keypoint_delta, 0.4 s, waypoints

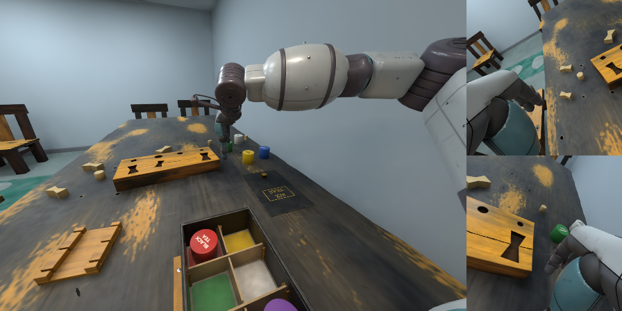R -36 221 554, 0 100 -1, -9 1 100, 45, tips 21 13 153, 21 103 155, 9 54 93. L -480 39 171, 0 100 0, 56 0 -83, 119, tips 21 14 152, 30 -130 154, 6 -130 154. Base. Head -34 24. Camera 1325, 0 41 91, 100 0 0

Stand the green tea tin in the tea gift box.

R502505633527501512472499494t500500500i500500500m500500500 L500500500 B500500500
